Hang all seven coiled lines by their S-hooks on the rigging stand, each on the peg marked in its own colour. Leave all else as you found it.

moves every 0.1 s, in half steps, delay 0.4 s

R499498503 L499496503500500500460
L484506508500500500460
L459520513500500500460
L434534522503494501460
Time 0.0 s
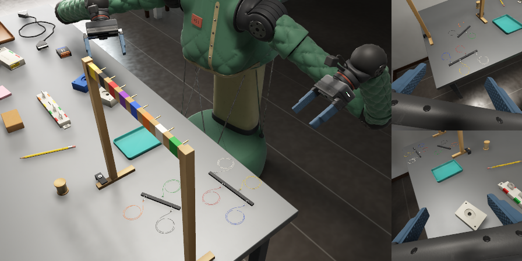C541 R421675552523557421405496469110e345695691 L572662448427560468486533593110e668722528

L417542525507488500460
L408548526512482500460
L406548527515474502479
L410550525518468503500
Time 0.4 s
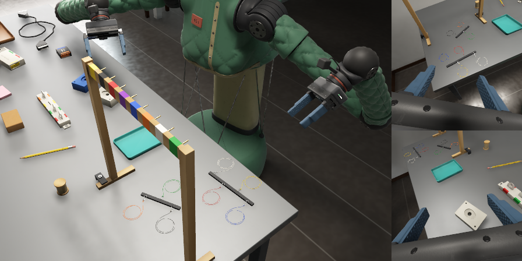C541 R421675552523558422405496469110e345695691 L566665449427560468485533593068e668723528

L413552523519466505500
L420556519519466505500e506444468
L427562514518466506500
L435568509516466507500
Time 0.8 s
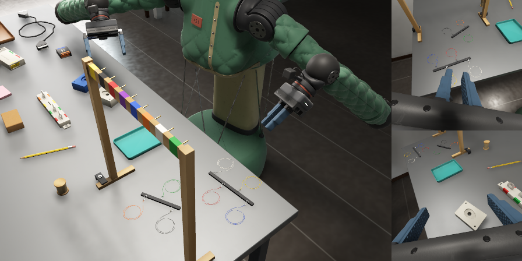C541 R421675552523558422405496469110e345695691 L547676454432563462470523593018e668720526

L445576503516466507500
L460572496513470506500
L477562493509476504500e494470478
L490542495506486501500
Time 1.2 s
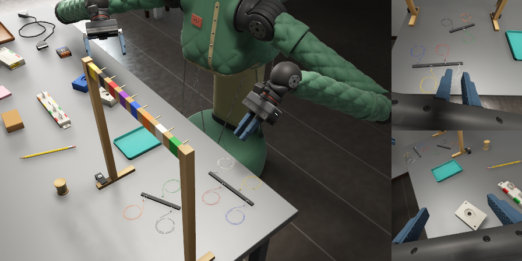C541 R421675552523558422405496469110e345695691 L530689457440567455447510584018e669710520

L497516499503494501500
hold
L499496503
hold
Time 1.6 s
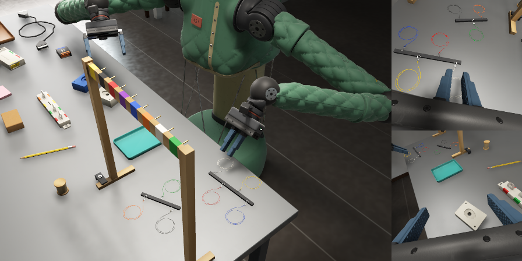C541 R421675552523558422405496469110e345695691 L523704456448569450431501573018e668704515

L501496502500500500492
L495504496
L485514488
L477522479
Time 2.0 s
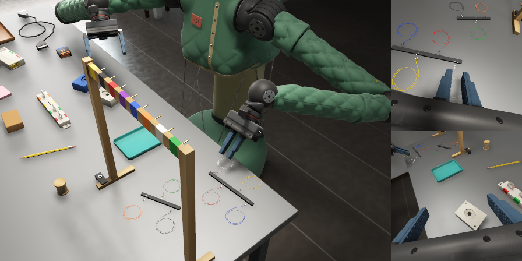C541 R421675552523558422405496469110e345695691 L522705456448569450430500572018e667703514

L474526474
L476526477498502501500e485484476
L480524482
L488518488
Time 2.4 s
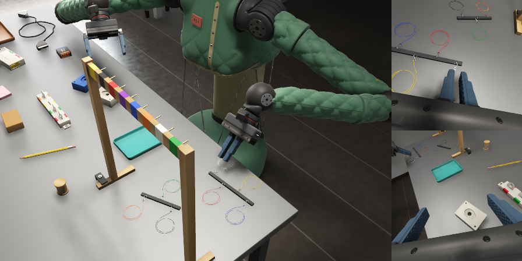C541 R421675552523558422405496469110e345695691 L520708454448569450430500572010e667701513

L495514496
L498510501
hold
R501498502 L501502502
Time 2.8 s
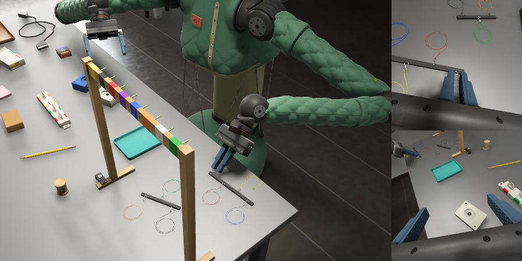C541 R421675552523558422405496469110e345695691 L515714448447569450431500572010e664698508

hold
hold
L501500502
L502496503
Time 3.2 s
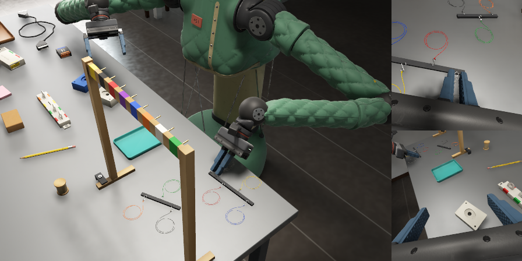C541 R421675552523558422405496469110e345695691 L515715448447569450431500572010e663699508

hold
L502498503
hold
L502500503
R499498503
hold
L501500502502500499497
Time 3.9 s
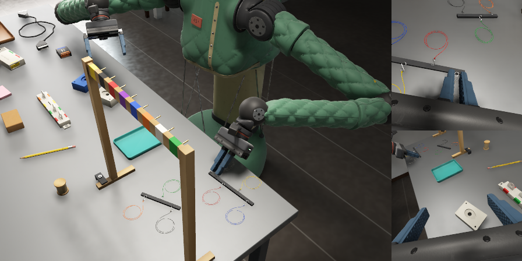C541 R421675552523558422405496469110e345695690 L515715448447569450431500572010e664699508

hold
hold
L500500504
L500500504500500500497
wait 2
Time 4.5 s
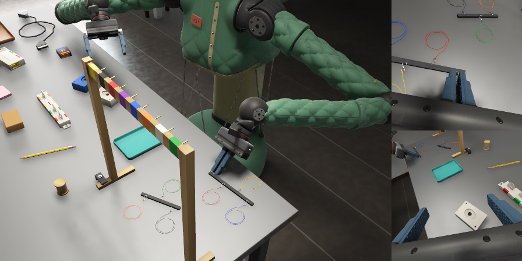C541 R421675552523558422405496469110e345695690 L515715448447569450431500572005e664699508

L499480503498500501507
L498450501496500505500
L497416499492502510500e499478491
L497394499488504515500
L496384498484504517500
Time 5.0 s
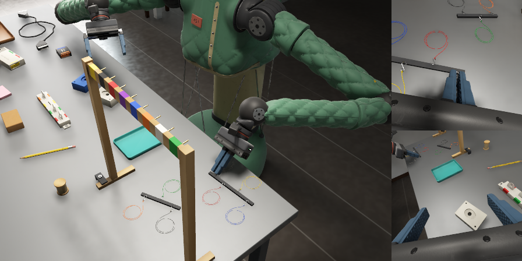C541 R421675552523558422405496469110e345695691 L515715448447569450431500572004e664699508

L496382498484502517500
L495380496484502519500e491488489
L495380496484504519500
L496378498484504519500
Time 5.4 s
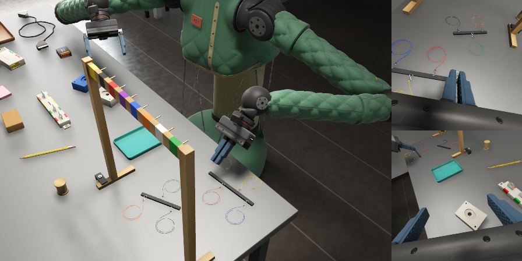C541 R421675552523558422405496469110e345695691 L514700447442562447432500573005e664696508

L496378498484502519500
L494378499483502518500e496462482
L494378499483502518500e498452482
L497378499484504519500e495450484
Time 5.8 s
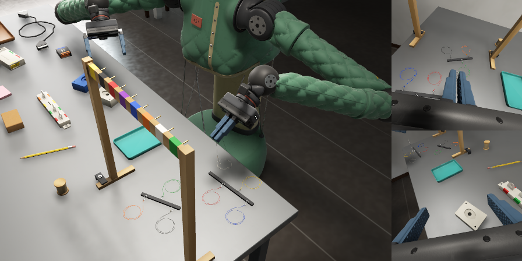C541 R421675552523558422405496469110e345695691 L513676446434548442434499575005e663695506

L498378501484504519500e499448487
L498382501484502519500e503442489
L501384502483502518500e506432494
L501400502486502516500e505434497
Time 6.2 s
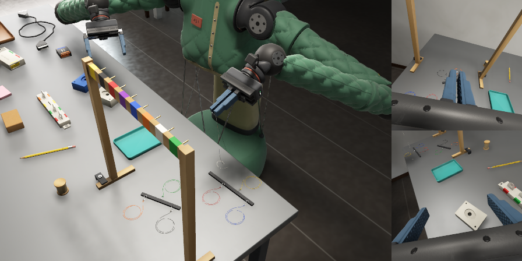C541 R421675552523558422405496469110e345695691 L512651445428532439435499576005e662689503

L502420503490502511500e505454497
L502444503494502509500e488490488
L502472503e485512488
L502492503498500501500
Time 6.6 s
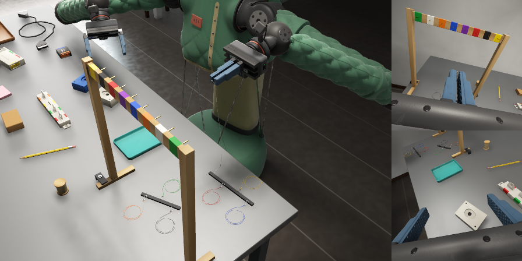C541 R421675552523558422405496469110e345695691 L512626445423515437437500577005e662677501

hold
hold
hold
hold
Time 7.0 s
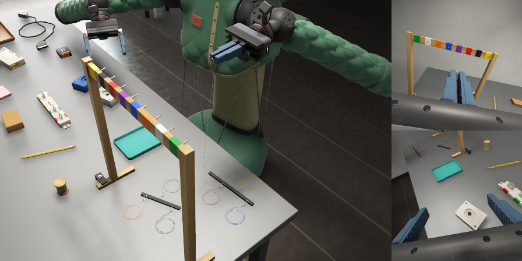C541 R421675552523558422405496469110e345695691 L511614445422507438438500578005e662671500

L501498506
L502496508
hold
hold
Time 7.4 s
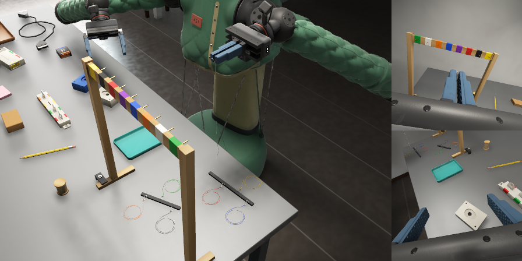C541 R421675552523558422405496469110e345695691 L512614445422507438438500578005e662672500

hold
hold
L502498503
hold
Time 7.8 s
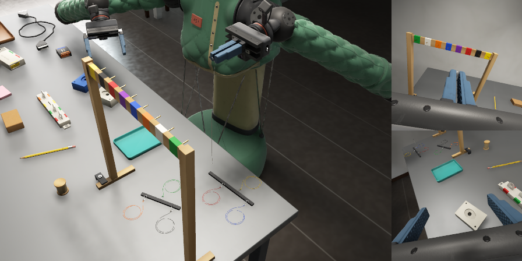C541 R421675552523558422405496469110e345695691 L511614445422507438438500578005e662672500

hold
hold
hold
hold
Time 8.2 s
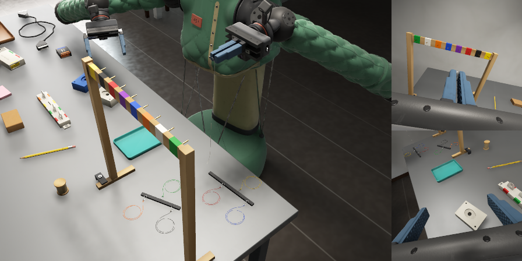C541 R421675552523558422405496469110e345695691 L511614445422507438438500578005e662672500

hold
hold
hold
hold
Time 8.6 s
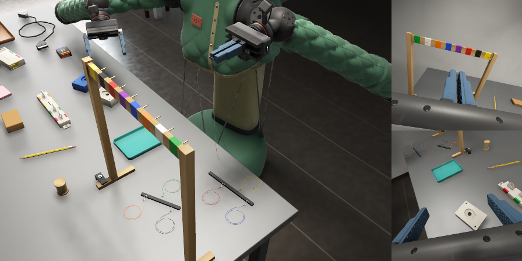C541 R421675552523558422405496469110e345695691 L511614445422507438438500578005e662672500

hold
hold
hold
hold
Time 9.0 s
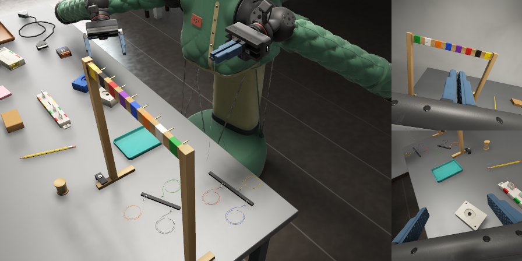C541 R421675552523558422405496469110e345695691 L511614445422507438438500578005e662672500

hold
hold
hold
hold
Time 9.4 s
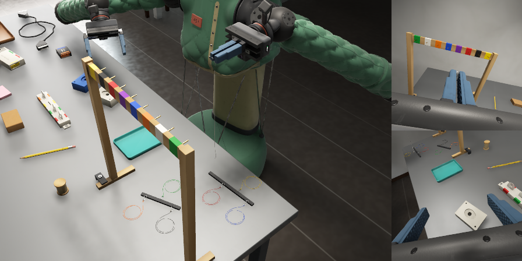C541 R421675552523558422405496469110e345695691 L511614445422507438438500578005e662672500

hold
hold
hold
hold
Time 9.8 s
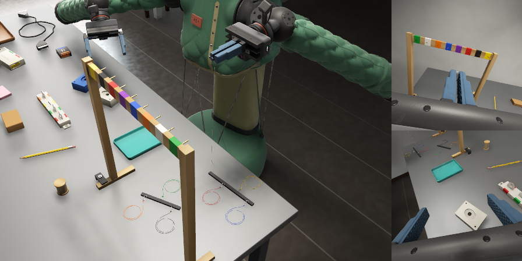C541 R421675552523558422405496469110e345695691 L511614445422507438438500578005e662672500

hold
hold
hold
hold
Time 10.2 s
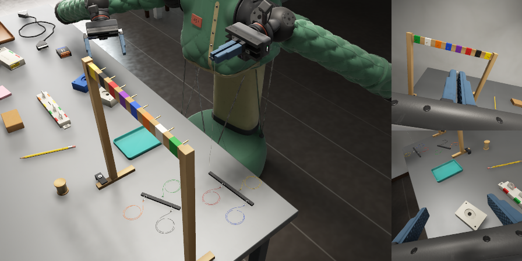C541 R421675552523558422405496469110e345695691 L511614445422507438438500578005e662672500

hold
hold
L495498477e472534477
L489500448e451552462
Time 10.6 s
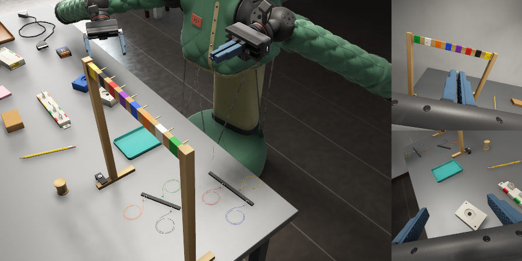C541 R421675552523558422405496469110e345695691 L511614445422507438438500578005e662672500

L482502422
L481502411502500499500
L477500406
L477500406501500497500
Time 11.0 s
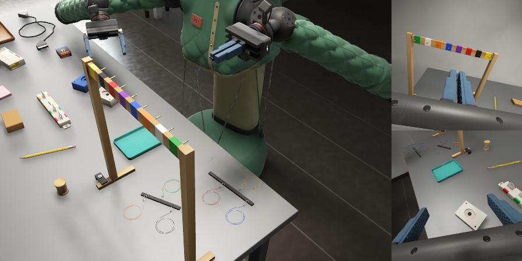C541 R421675552523557421405496469110e345695691 L511613443422507438438500578005e660673498

L476500404
L477500401
L476500407502498499500
L473500413
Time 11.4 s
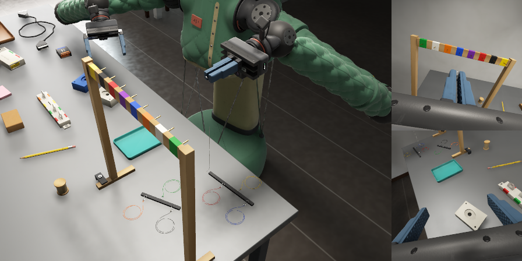C541 R421675552523558422405496469110e345695690 L508615427422508438438500578005e647683489

L467502431
L468502456
L480498479500500500500
hold
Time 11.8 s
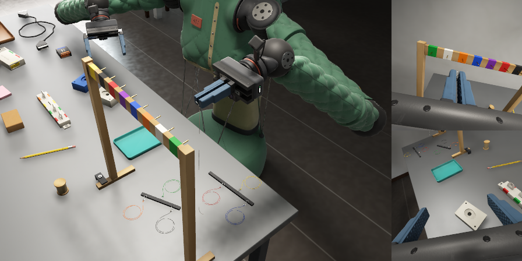C541 R421675552523558422405496469110e345695691 L502615403422510439438500579005e632689481

hold
hold
hold
hold
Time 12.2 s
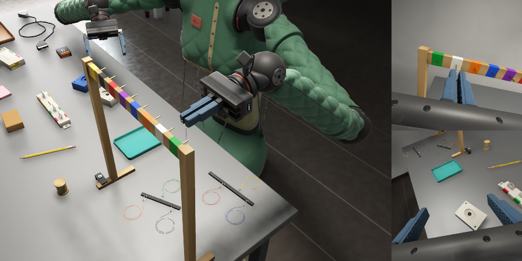C541 R421675552523558422405496469110e345695691 L495617392422511439438500579005e621691476

hold
hold
hold
hold
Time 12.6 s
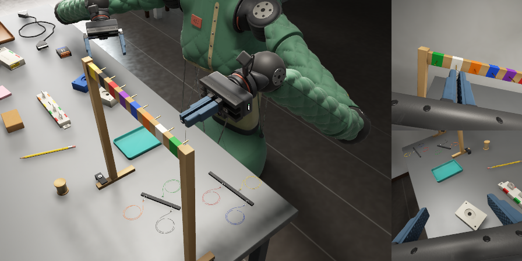C541 R421675552523558422405496469110e345695691 L495616392422511439438500579005e621691476

hold
hold
hold
hold
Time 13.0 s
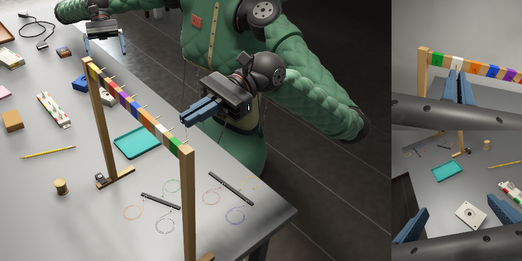C541 R421675552523558422405496469110e345695691 L495616392422511439438500579005e621691476

hold
hold
hold
hold
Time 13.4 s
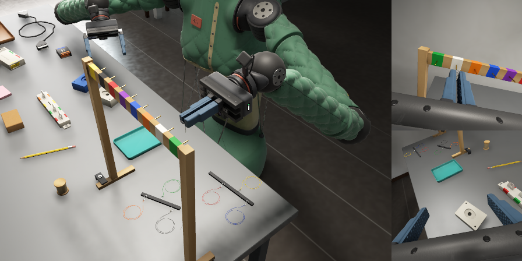C541 R421675552523558422405496469110e345695691 L495616392422511439438500579005e621691476

hold
hold
hold
hold
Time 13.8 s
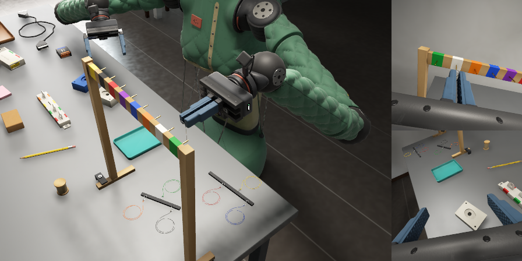C541 R421675552523558422405496469110e345695691 L495616392422511439438500579005e621691476

hold
hold
hold
hold
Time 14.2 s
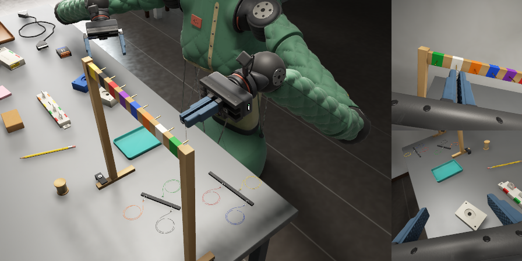C541 R421675552523558422405496469110e345695691 L495616392422511439438500579005e621691476

hold
hold
hold
hold
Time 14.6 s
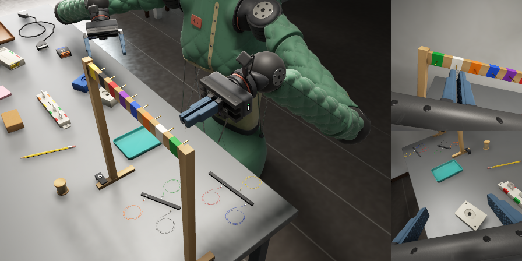C541 R421675552523558422405496469110e345695691 L495616392422511439438500579005e621691476

hold
hold
hold
L492496495
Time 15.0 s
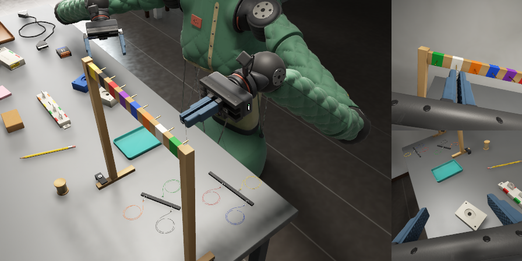C541 R421675552523558422405496469110e345695691 L495616392422511439438500579005e621691476

L484498489
L477500486
L480500486
L484498489
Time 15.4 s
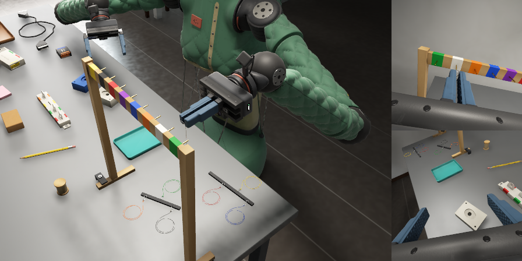C541 R421675552523558422405496469110e345695691 L495616392422511439438500579005e621691476

L487498494
hold
hold
hold
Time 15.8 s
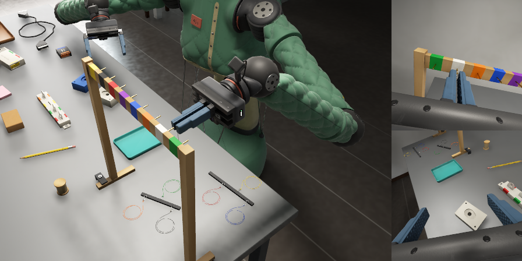C541 R421675552523558422405496469110e345695691 L491617388422511439438500579005e616691474

hold
L499496503
L498494501
hold
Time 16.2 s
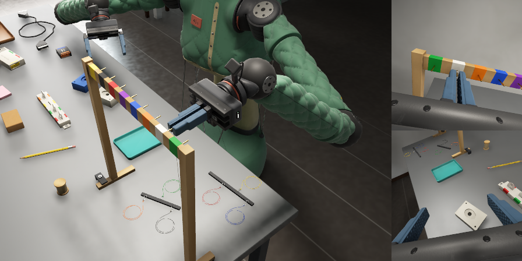C541 R421675552523558422405496469110e345695691 L490617387422511439438500579005e614692474

hold
hold
hold
hold
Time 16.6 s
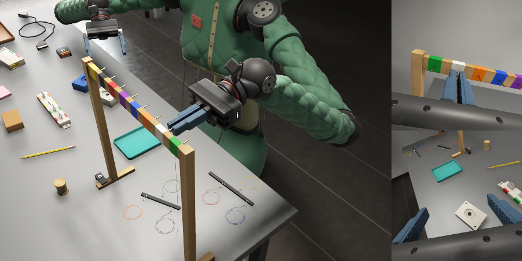C541 R421675552523558422405496469110e345695691 L490617387422511439438500579005e613692473

hold
hold
hold
hold
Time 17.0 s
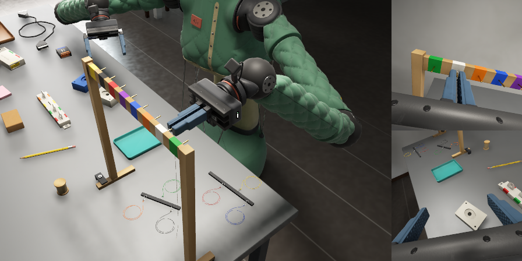C541 R421675552523558422405496469110e345695691 L490617387422511439438500579005e613692473

hold
hold
hold
hold
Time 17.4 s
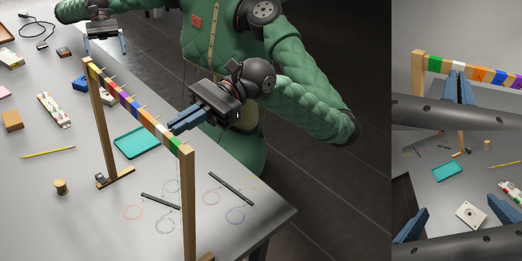C541 R421675552523558422405496469110e345695691 L490617387422511439438500579005e613692473

L500496504499500498513
hold
hold
L499496503
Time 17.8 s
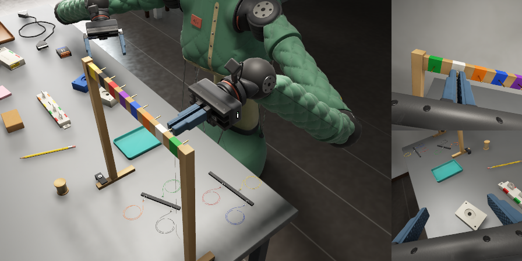C541 R421675552523558422405496469110e345695691 L490617387422511439438500579005e613692473

L500496504
L518494517498500497500
L539490533494500490500e543484513
L551486541486500481500
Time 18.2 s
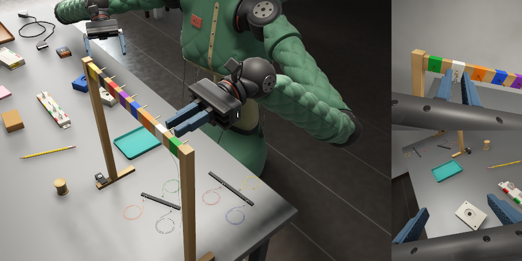C541 R421675552523558422405496469110e345695691 L490617387422511439438500579018e613691473

L551486541482502474500
L547492539480502468500
L545494538480504468500
L541502540480504468500
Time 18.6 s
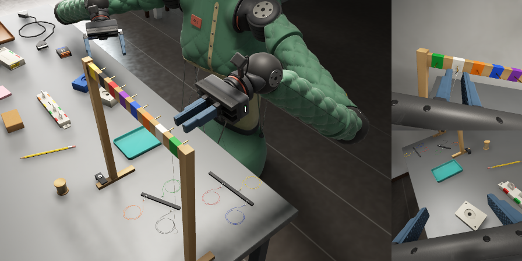C541 R421675552523558422405496469110e345695691 L495617391423513438438506578018e619690475

L536514544480506468500
L520528540482506467500
L505538532482506467500
L492546529482508467500
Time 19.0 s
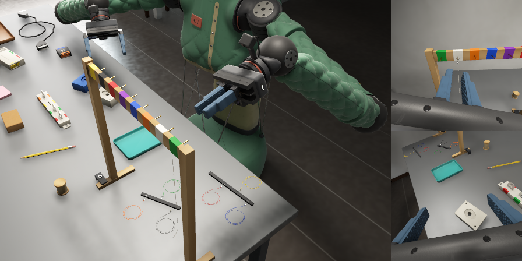C541 R421675552523558422405496469110e345695691 L504616398425520437443528577018e632682480

L486548523482508467500
L482546520483508468500
L482548520483510468500
L482548520483510468500
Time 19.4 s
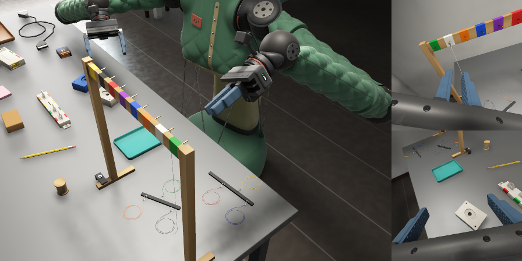C541 R421675552523558422405496469110e345695691 L508623406429530436457554573018e641677484

L484546519483510468500
L480546521485512467500
L480546521485512467500
L481544519485512467500
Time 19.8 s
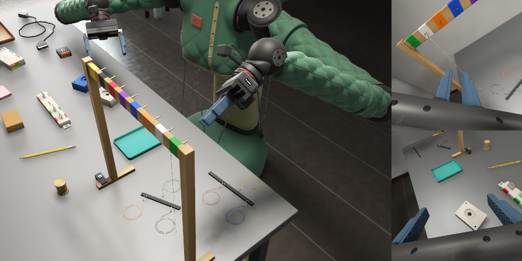C541 R421675552523558422405496469110e345695691 L505634410433538436477571566018e642677485

L481546519485514467500
L481546519485516467500
L480548521486514469500
L480546521487514468500
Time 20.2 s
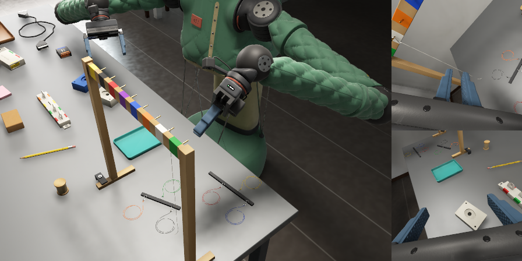C541 R421675552523558422405496469110e345695691 L501645413438546437501581558018e641678484

L479548520487516468500
L479546520487518468500
L479546520488518470500
L479544520488518470500
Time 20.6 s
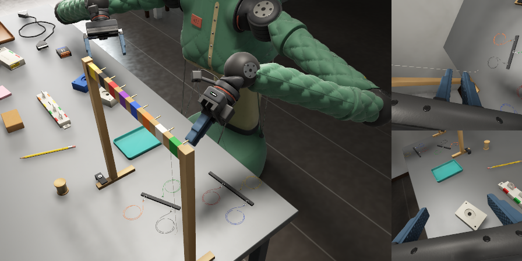C541 R421675552523558422405496469110e345695691 L497656417443553438526584548018e639679483

L479546520488518470500
L479546520490518469500
L479546520490520469500
L479546520491520470500
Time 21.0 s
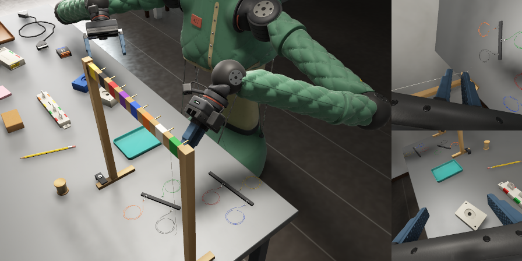C541 R421675552523558422405496469110e345695691 L492666420448560440551579535018e635681481

L478548521491520470500
L479544520491520470500
L479544520491520470500
L478546521492522472500
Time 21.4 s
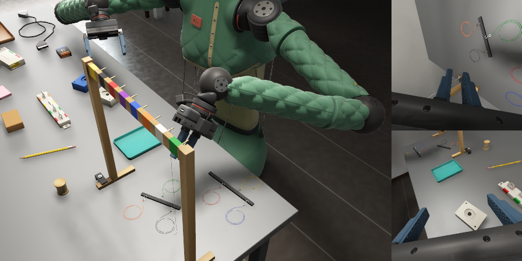C541 R421675552523558422405496469110e345695691 L488677424454567441572567520018e630682479

L478546518495522473500
L475546513495522473500
L470544509495522473500
L469542503495522473500
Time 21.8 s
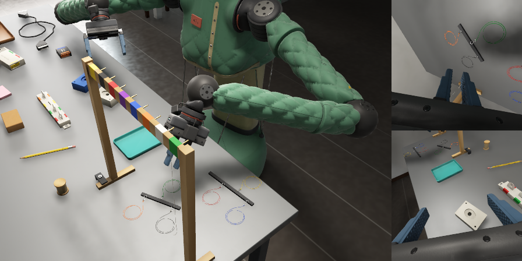C541 R421675552523558422405496469110e345695691 L483688428461573443586550504018e624685477

L466540498496524474500
L464536491496524474500
L461534486496524474500
L461528482497522476500
